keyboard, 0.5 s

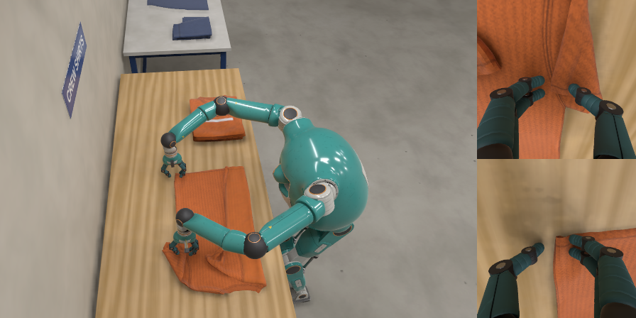R -268 1554 1391, 4 100 2, 99 -4 15, 38, tips 0 -28 145, 12 27 147, -12 27 147. L -183 1543 949, -8 100 -2, -98 -8 -15, 36, tips 0 27 146, 12 -26 146, -12 -26 146. Base. Camera 2375, 2 72 70, 100 -3 0

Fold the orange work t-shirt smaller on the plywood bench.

R> f1 x1 L> d1 f1 w1
